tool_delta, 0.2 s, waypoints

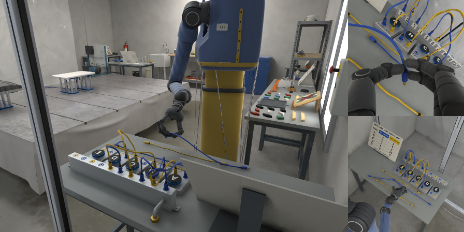R -34 494 1075, -29 57 -77, -90 -43 2, 3, tips 0 -15 158, 15 6 160, -15 13 160. Base. Camera 605, 0 34 94, 100 0 0

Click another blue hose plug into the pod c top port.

R520537556479528539497t500507496i500494497m500493497 B500500500
